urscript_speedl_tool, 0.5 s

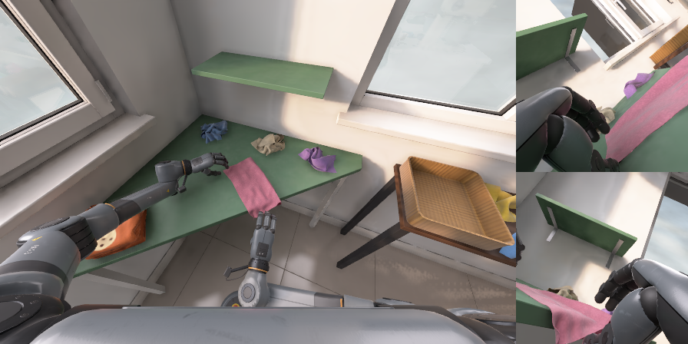R 11 607 264, 7 51 86, 26 -84 48, 41, tips 17 18 124, 26 75 125, 6 76 125, -15 76 121. L -162 591 504, 55 77 31, -70 63 -32, 32, tips 17 -22 124, 26 -71 124, 6 -71 124, -15 -71 121. Base. Head 0 50. Camera 1406, 0 77 64, 100 0 0

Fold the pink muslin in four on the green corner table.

speedl(in_tool([0.005, 0.030, -0.002, 0.19, 0.00, 0.01]), a=5) # right
rq_move(188) # right
set_thumb([0.001, 0.018, -0.002]) # right
set_index([0.000, -0.012, -0.001]) # right
set_middle([0.000, -0.010, -0.001]) # right
set_ring([0.000, -0.010, 0.000]) # right
speedl(in_tool([0.001, -0.026, -0.004, -0.13, -0.01, -0.06]), a=5) # left
rq_move(170) # left
set_thumb([0.000, 0.000, 0.000]) # left
set_index([0.000, 0.000, 0.000]) # left
set_middle([0.000, 0.000, 0.000]) # left
set_ring([0.000, 0.000, 0.000]) # left
set_base([0.000, 0.000, 0.000])
set_head([0.00, 0.00])
